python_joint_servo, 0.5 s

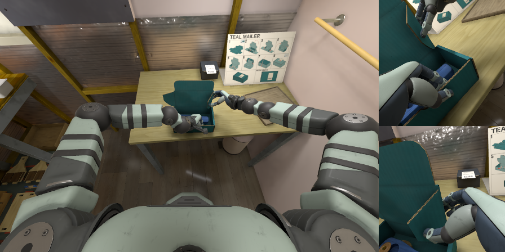R joints 91 46 58 89 -7 -1 -20, 608 -109 995, 6 85 -52, 100 -7 0, 45, tips 12 9 104, 17 66 105, 4 66 105, -10 66 102. L joints 83 19 76 100 39 38 -31, 494 -59 915, -3 -33 -94, -98 20 -4, 0, tips 15 -33 103, 18 -43 105, 4 -41 103, -10 -38 101. Torso joints 802. Base. Head 0 58. Camera 121 0 1521, 53 0 -85, 0 -100 0
right.servo_j([1.581, 0.808, 1.010, 1.559, -0.128, -0.024, -0.352])
right.gripper.move(0.045)
right.move_thumb(0.012, 0.009, 0.104)
right.move_index(0.017, 0.066, 0.105)
right.move_middle(0.004, 0.066, 0.105)
right.move_ring(-0.010, 0.066, 0.102)
left.servo_j([1.442, 0.333, 1.332, 1.748, 0.677, 0.661, -0.535])
left.gripper.move(0.000)
left.move_thumb(0.015, -0.033, 0.103)
left.move_index(0.018, -0.043, 0.105)
left.move_middle(0.004, -0.041, 0.103)
left.move_ring(-0.010, -0.038, 0.101)
torso.move(0.802)
base.move(0.000, 0.000, 0.000)
head.move(0.001, 1.011)

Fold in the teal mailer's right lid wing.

right.servo_j([1.571, 0.755, 1.020, 1.529, -0.125, -0.002, -0.331])
right.gripper.move(0.035)
right.move_thumb(0.013, 0.010, 0.104)
right.move_index(0.017, 0.057, 0.105)
right.move_middle(0.004, 0.057, 0.105)
right.move_ring(-0.010, 0.057, 0.102)
left.servo_j([1.428, 0.324, 1.320, 1.731, 0.666, 0.659, -0.546])
left.move_thumb(0.017, -0.063, 0.086)
left.move_index(0.016, -0.025, 0.095)
left.move_middle(0.004, -0.036, 0.100)
left.move_ring(-0.009, -0.036, 0.100)
